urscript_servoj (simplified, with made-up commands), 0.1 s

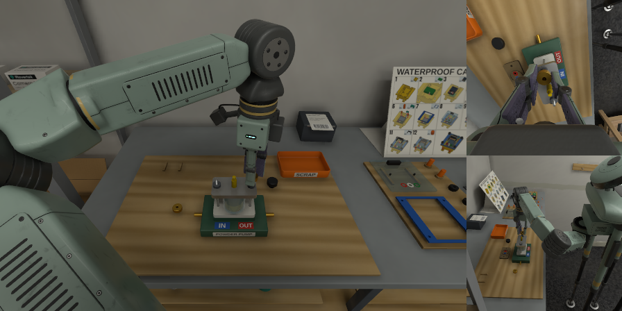R joints -61 115 64 117 56 99 -138, 586 -41 1030, 0 1 -100, -96 30 0, 22. Torso joints 616. Base. Head 0 39. Camera 242 0 1357, 78 0 -63, 0 -100 0
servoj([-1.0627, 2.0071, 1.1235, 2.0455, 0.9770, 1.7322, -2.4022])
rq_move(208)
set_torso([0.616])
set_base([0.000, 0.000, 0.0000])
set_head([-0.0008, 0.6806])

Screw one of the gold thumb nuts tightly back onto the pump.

servoj([-1.0650, 1.9986, 1.1358, 2.0614, 0.9893, 1.7180, -2.4056])
rq_move(225)
set_base([0.000, 0.000, 0.0001])
